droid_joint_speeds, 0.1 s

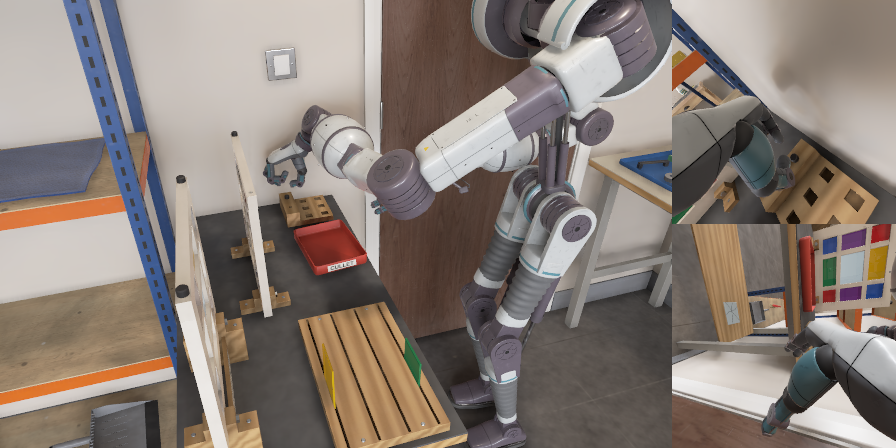R joints -38 6 -5 134 -28 -38 -25, 300 -269 -19, 37 -63 -69, 86 52 -1, 119, tips 21 -14 152, 30 130 154, 6 130 154. L joints 63 4 -81 84 19 -74 66, 646 -271 67, 5 -1 -100, -96 27 -5, 12, tips 24 -35 133, 26 -81 135, 9 -54 93. Torso joints 568. Base. Camera 643 1110 774, -9 -85 -53, -99 13 -4

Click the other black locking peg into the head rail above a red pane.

[0.00, 0.00, 0.00, 0.00, 0.00, 0.00, 0.00, 0.00, 0.000, 0.000, 0.000, 0.000, 0.000, 0.000, 0.000, 0.000, 0.000, -0.08, -0.01, -0.03, -0.07, -0.08, 0.08, 0.01, 0.90, 0.000, 0.000, 0.000, 0.000, 0.000, 0.000, 0.000, 0.000, 0.000, 0.001, 0.000, 0.000, 0.00]
